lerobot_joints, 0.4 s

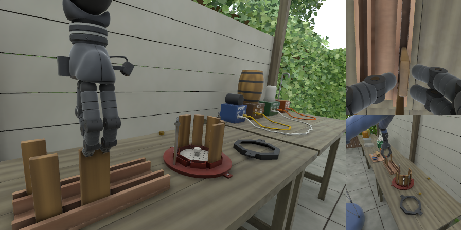R joints -45 137 36 122 -58 17 11, 647 -322 167, 0 -1 -100, -84 55 0, 19, tips 0 -21 176, 15 20 178, -15 20 178. Torso joints 642. Base. Camera 409 -43 297, 27 -94 -20, -96 -29 6
{"j1.pos": -44.5, "j2.pos": 136.9, "j3.pos": 36.5, "j4.pos": 122.0, "j5.pos": -58.4, "j6.pos": 17.0, "j7.pos": 11.5, "grip.pos": 12, "thumb_x.pos": 0.0, "thumb_y.pos": -21.2, "thumb_z.pos": 175.9, "index_x.pos": 15.2, "index_y.pos": 20.4, "index_z.pos": 177.8, "middle_x.pos": -15.2, "middle_y.pos": 20.0, "middle_z.pos": 177.9, "t1.pos": 642.1, "forward.pos": 0.0, "left.pos": 0.0, "turn_left.pos": 0.0}

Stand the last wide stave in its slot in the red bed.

{"j1.pos": -45.5, "j2.pos": 136.9, "j3.pos": 36.1, "j4.pos": 122.0, "j5.pos": -57.7, "j6.pos": 15.8, "j7.pos": 11.6, "grip.pos": 0, "thumb_x.pos": 0.0, "thumb_y.pos": -15.1, "thumb_z.pos": 176.6, "index_x.pos": 15.2, "index_y.pos": 14.0, "index_z.pos": 177.8, "middle_x.pos": -15.2, "middle_y.pos": 13.7, "middle_z.pos": 177.8, "t1.pos": 642.2, "forward.pos": 0.0, "left.pos": -0.1, "turn_left.pos": 0.0}
